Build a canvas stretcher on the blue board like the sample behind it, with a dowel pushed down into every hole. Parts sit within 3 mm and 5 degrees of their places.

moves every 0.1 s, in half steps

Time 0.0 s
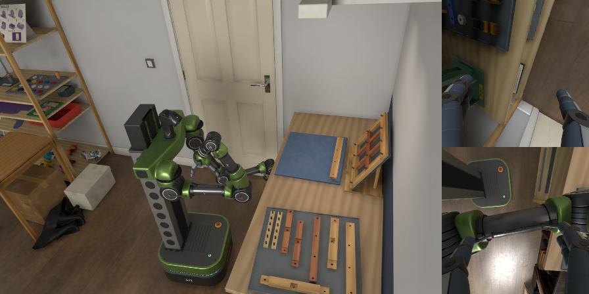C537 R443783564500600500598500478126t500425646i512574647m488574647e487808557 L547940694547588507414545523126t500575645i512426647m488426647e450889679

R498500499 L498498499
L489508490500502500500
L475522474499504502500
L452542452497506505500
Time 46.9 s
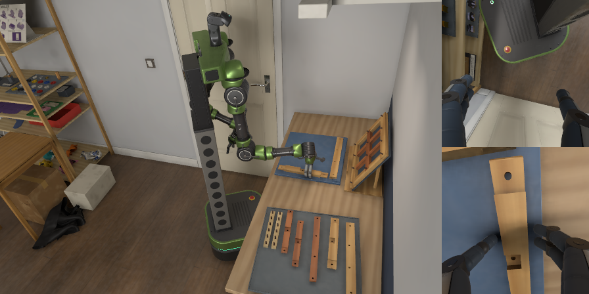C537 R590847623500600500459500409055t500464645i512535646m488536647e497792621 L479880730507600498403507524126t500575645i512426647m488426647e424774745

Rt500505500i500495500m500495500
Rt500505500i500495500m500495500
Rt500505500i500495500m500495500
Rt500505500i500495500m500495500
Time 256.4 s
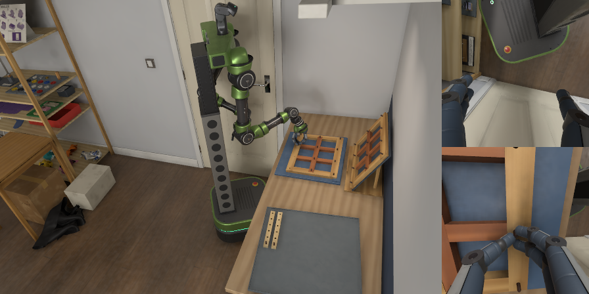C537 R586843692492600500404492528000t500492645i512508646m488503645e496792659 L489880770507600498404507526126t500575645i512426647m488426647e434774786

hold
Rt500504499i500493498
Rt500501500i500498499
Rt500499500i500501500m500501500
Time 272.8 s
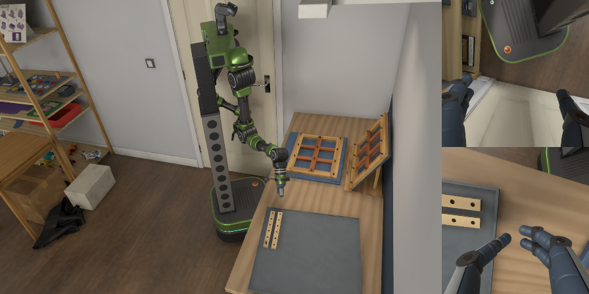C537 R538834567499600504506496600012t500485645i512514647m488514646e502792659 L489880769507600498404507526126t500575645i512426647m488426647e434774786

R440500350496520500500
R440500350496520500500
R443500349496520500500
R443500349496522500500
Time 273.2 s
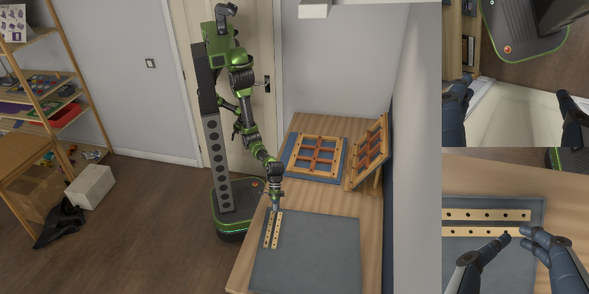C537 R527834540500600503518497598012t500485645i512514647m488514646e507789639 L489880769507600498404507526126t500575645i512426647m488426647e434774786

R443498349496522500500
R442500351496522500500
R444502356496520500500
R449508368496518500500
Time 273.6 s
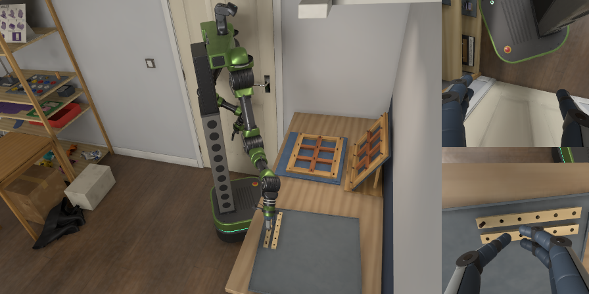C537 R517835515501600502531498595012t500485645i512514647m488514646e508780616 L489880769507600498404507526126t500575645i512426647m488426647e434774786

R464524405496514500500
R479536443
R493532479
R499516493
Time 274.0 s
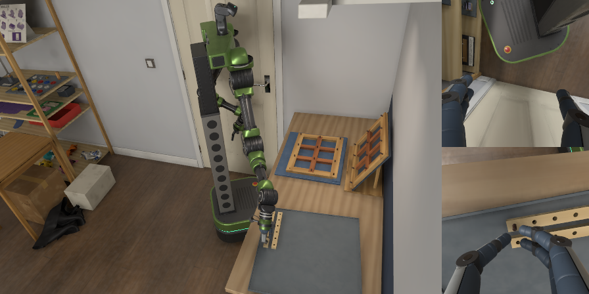C537 R512840501501600500536499593012t500485645i512514647m488514646e508772603 L489880769507600498404507526126t500575645i512426647m488426647e434774786

hold
hold
hold
hold
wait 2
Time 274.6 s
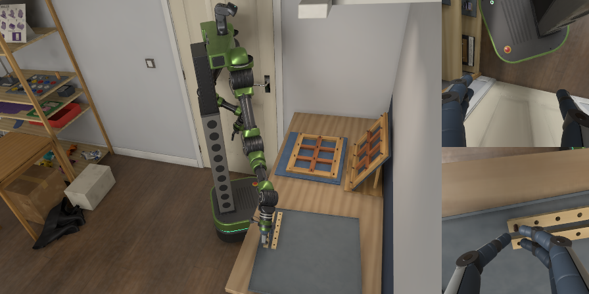C537 R512840501501600500536500593012t500485645i512514647m488514646e508772603 L489880769507600498404507526126t500575645i512426647m488426647e434774786

R499496502
hold
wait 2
R500508504
R500516504502502501500
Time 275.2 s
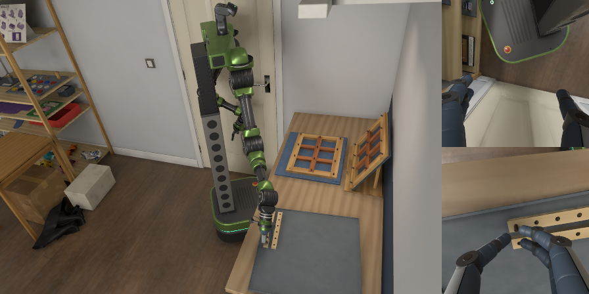C537 R512840501501600500536500593012t500485645i512514647m488514646e508772603 L489880769507600498404507526126t500575645i512426647m488426647e434774786

R500522504
R501520503
hold
hold
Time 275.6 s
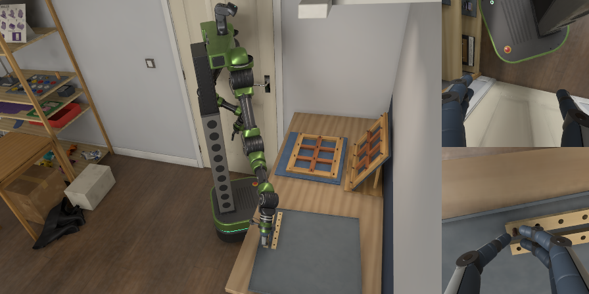C537 R512844502500600501537499593012t500485645i512514647m488514646e508771602 L489880769507600498404507526126t500575645i512426647m488426647e434774786

hold
R499498502
hold
Rt500504500i500495500m500496500
Rt500505500
Rt500505500i500494500m500495500
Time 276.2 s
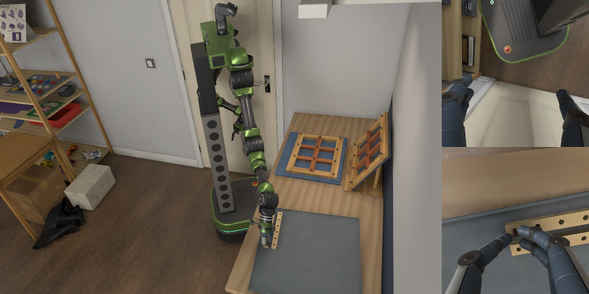C537 R512845502500600501537499593006t500488645i512511647m488512646e508771602 L489880769507600498404507526126t500575645i512426647m488426647e434774786

Rt500505500i500494500m500495500
Rt500505500i500494500m500495500
Rt500499500i500499499m500495500
Rt500503498i500496497m500499499
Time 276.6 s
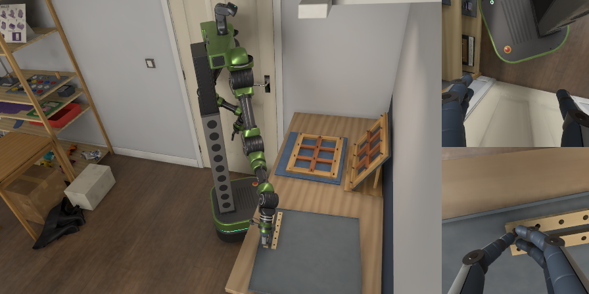C537 R512844502500600501537499593000t500490646i512509648m488506647e508771602 L489880769507600498404507526126t500575645i512426647m488426647e434774786

Rt500506497i500493497m500498499
R500496500t500509496i500492497m500497498
R500484500t500507497
R499470502i500491497
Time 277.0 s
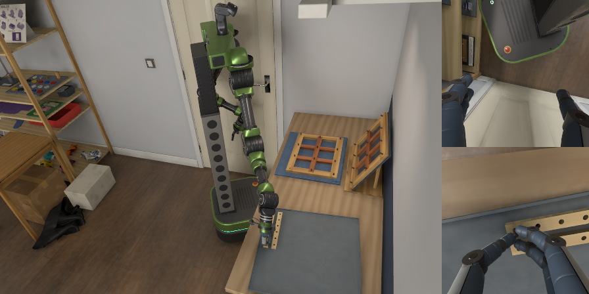C537 R512844501500600501537499593000t500492645i512509647m488504645e508771602 L489880769507600498404507526126t500575645i512426647m488426647e434774786

R500456504
R504446511
R515438538500498500500
R529436572
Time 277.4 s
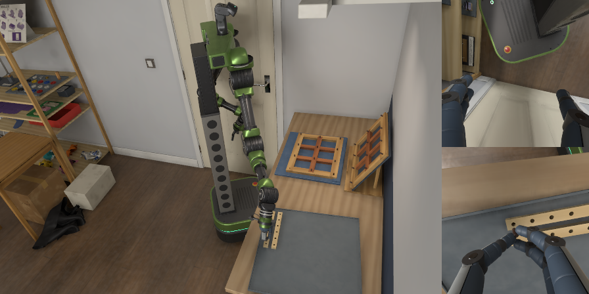C537 R513836503500600500537500593000t500492645i512509648m488504645e508774605 L489880769507600498404507526126t500575645i512426647m488426647e434774786

R544452611502498501500
R553474637504498502500
R557492653504496502500
R557500655504496500500
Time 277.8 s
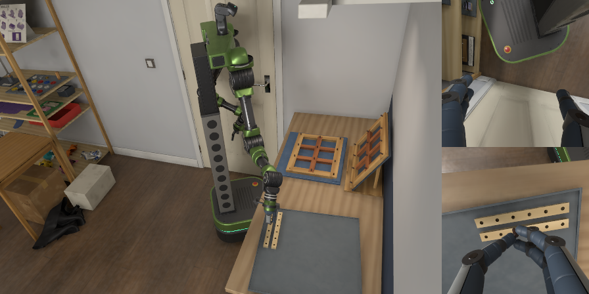C537 R521829524500600501535500593000t500492645i512509648m488504645e509784624 L489880769507600498404507526126t500575645i512426647m488426647e434774786

R557502655
R557502655504498500500
R559500656504498500500
R559500656504496500500
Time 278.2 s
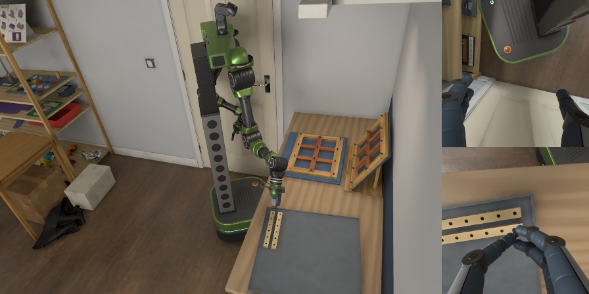C537 R531830551500600502534498594000t500492645i512509648m488504645e507791646 L489880769507600498404507526126t500575645i512426647m488426647e434774786

R559500656504496500500t500505498i500490495
R557502655504496500500
R558502653506498501500
R558502653506498501500
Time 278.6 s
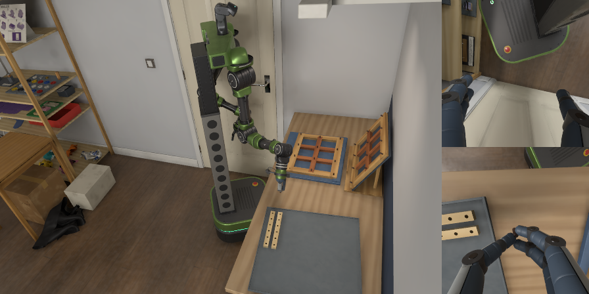C537 R542830578499600504532497595000t500492645i512509647m488503645e500792663 L489880770507600498404507526126t500575645i512426647m488426647e434774786

R558502653504498500500
R558502653504496500500
R558502653
R557500653504496500500
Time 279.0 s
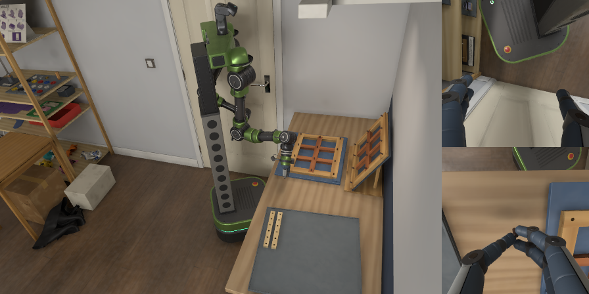C537 R552830605499600506530495595000t500492645i512509647m488503645e490791669 L489880770507600498404507526126t500575645i512426647m488426647e434774786

R557502648504498500500
R552504639504498500500
R544510611504498500500
R530516579
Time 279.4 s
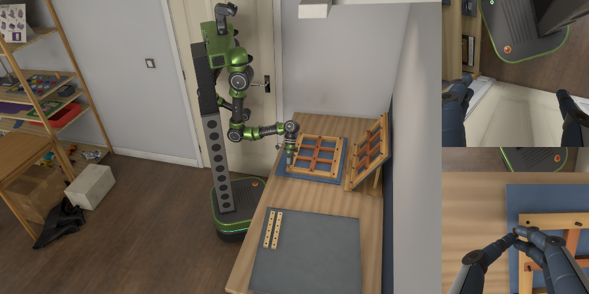C537 R561830629499600507529494596000t500492645i512509647m488503645e485791666 L489880770507600498404507526126t500575645i512426647m488426647e434774786

R516514544
R508510520
hold
hold
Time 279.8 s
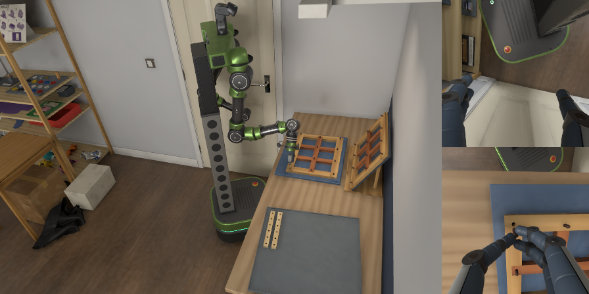C537 R563832634499600508528493596000t500492645i512509647m488503645e486791664 L489880770507600498404507526126t500575645i512426647m488426647e434774786

hold
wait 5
R499514497505500503500
R500528496510500503500
R500534496510500503500
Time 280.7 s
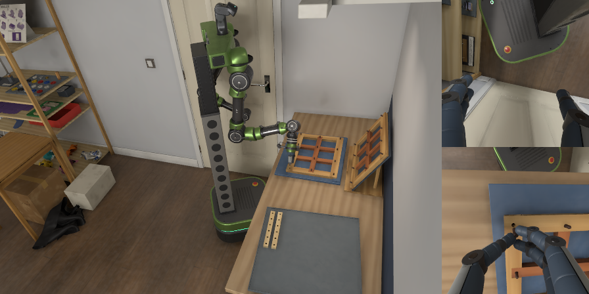C537 R563834634498599511528490595000t500492645i512509647m488503645e486791665 L489880770507600498404507526126t500575645i512426647m488426647e434774786

R499530497508500502500
R498524499504500502500
R498520499
R500512500
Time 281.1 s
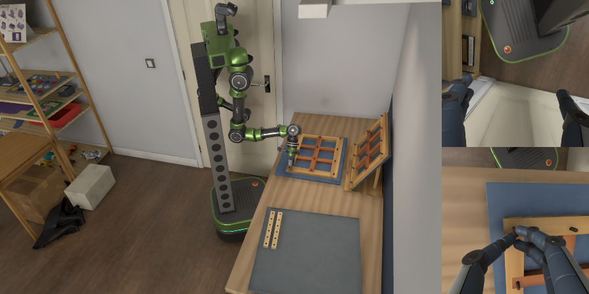C537 R563839634497599514529487595000t500492645i512509647m488503645e487791665 L489880770507600498404507526126t500575645i512426647m488426647e434774786

R500506500
hold
hold
R500506500
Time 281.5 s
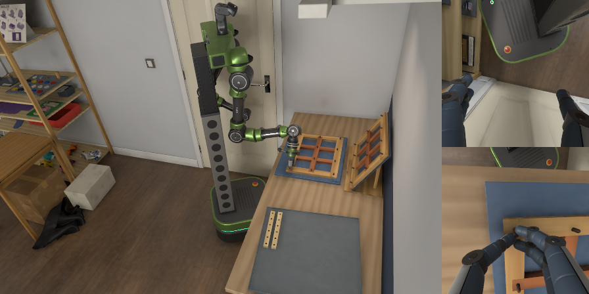C537 R563840634497599514529488595000t500492645i512509647m488503645e487791665 L489880770507600498404507526126t500575645i512426647m488426647e434774786

R500512500
R500518500
R500518500
R500512500
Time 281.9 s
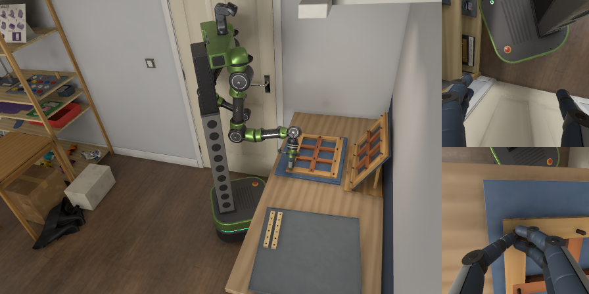C537 R563843634497599514529488595000t500492645i512509647m488503645e487791665 L489880770507600498404507526126t500575645i512426647m488426647e434774786

hold
hold
Rt500503499i500492497
Rt500501500i500497499m500499500
Rt500499500i500501500m500501500
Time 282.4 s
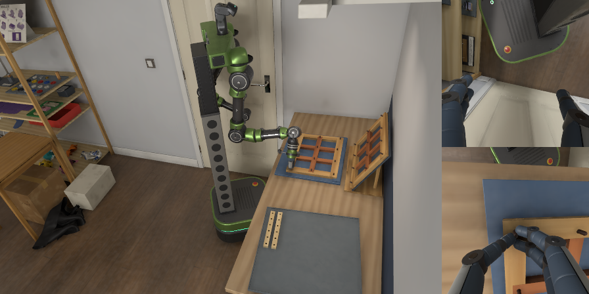C537 R563843634497599514529488595000t500492645i512509647m488503645e487791665 L489880770507600498404507526126t500575645i512426647m488426647e434774786

Rt500498500i500502500m500503500
Rt500496500i500503499m500504500
Rt500495500i500503499m500505500
Rt500492501i500504499m500507501
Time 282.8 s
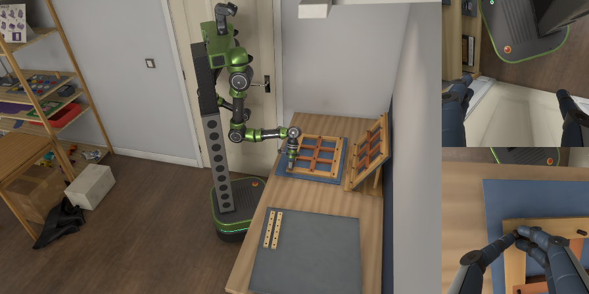C537 R563843634497599514529488595002t500490644i512513647m488507645e487791665 L489880770507600498404507526126t500575645i512426647m488426647e434774786

Rt500492502i500502500
Rt500492502m500505501
R498502499t500492502m500503501
Rt500492502
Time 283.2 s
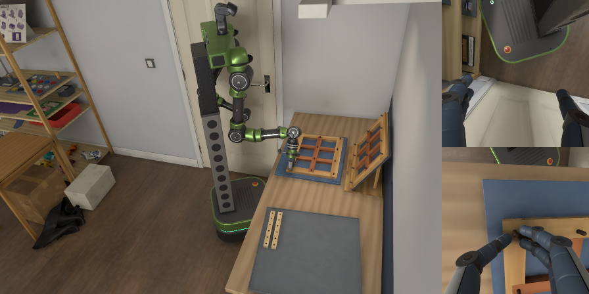C537 R563843634497599514529488595012t500485644i512515647m488513646e487791665 L489880770507600498404508526126t500575645i512426647m488426647e434774786

hold
Rt500493502
hold
R498500499t500488502i500505500m500506500
R498488499t500478501i500513499m500514500
R501470498t500467500i500521500m500522500
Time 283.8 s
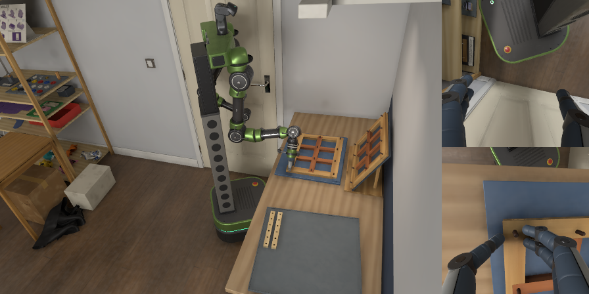C537 R563842634497599514529488595036t500469646i512522646m488522647e486791665 L489880770507600498404507526126t500575645i512426647m488426647e434774786

R506442501500498500500t500472499i500526500m500526500
R513422504498494499500t500480499i500527500m500527500
R528430520495480497500t500482500i500527500m500527500
R538450536490468497500t500480500i500527499m500527499
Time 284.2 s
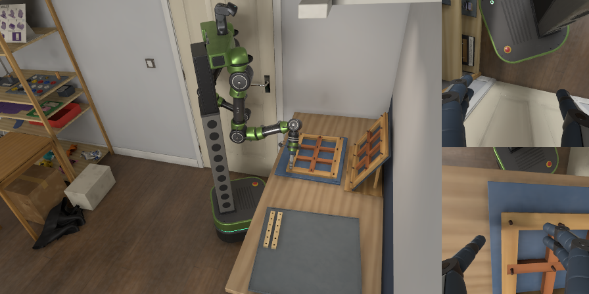C537 R566830636497599512522489597098t500440646i512556647m488556647e489791664 L489880770507600498404507526126t500575645i512426647m488426647e434774786

R518466554487458496500t500482500i500523499m500523499
R485474566487456494500
R441478576490458493500t500495500
R416480577492464494500
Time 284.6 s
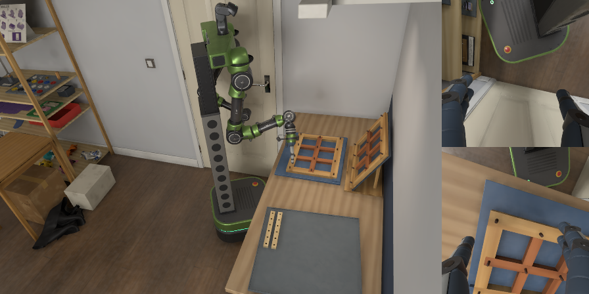C537 R563826647498600503497497600126t500425645i512574646m488574646e482790661 L489880770507600498404507526126t500575645i512426647m488426647e434774786

R413484564494472495500
R428488547495480496500
R455494527
hold
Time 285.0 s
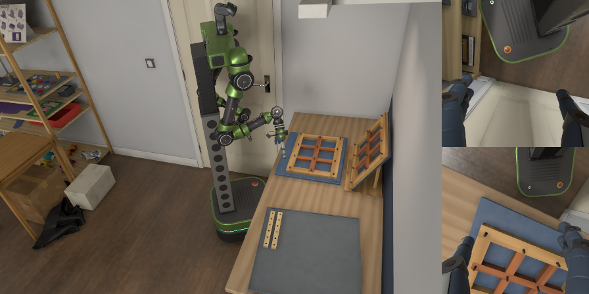C537 R551824655501600500485500599126t500425646i512574646m488574646e466785653 L489880770507600498404508526126t500575645i512426647m488426647e434774786

hold
hold
hold
hold
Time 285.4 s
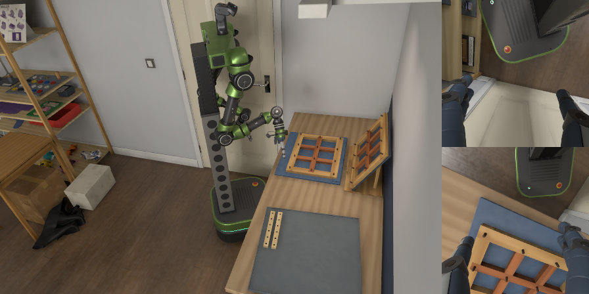C537 R551824655500600500485500599126t500425646i512574646m488574646e466785652 L489880770507600498404507526126t500575645i512426647m488426647e434774786

hold
hold
hold
hold
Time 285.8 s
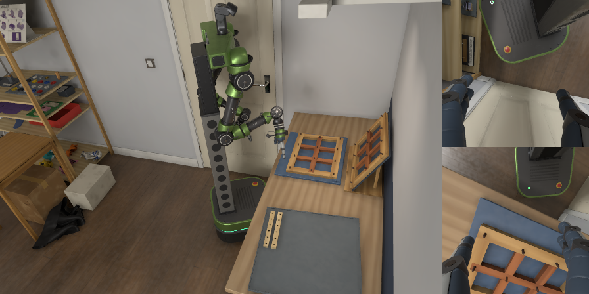C537 R551824655500600500485500599126t500425646i512574646m488574646e466785652 L489880770507600498404507526126t500575645i512426647m488426647e434774786

hold
hold
hold
hold
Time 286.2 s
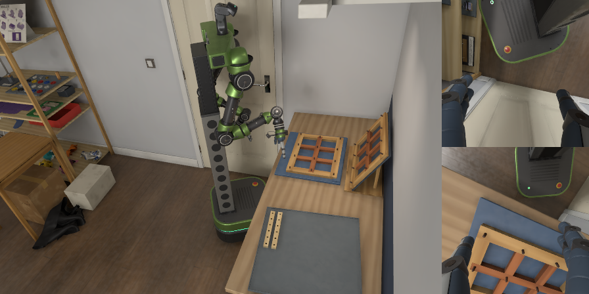C537 R551824655500600500485500599126t500425646i512574646m488574646e466785652 L489880770507600498404507526126t500575645i512426647m488426647e434774786

done
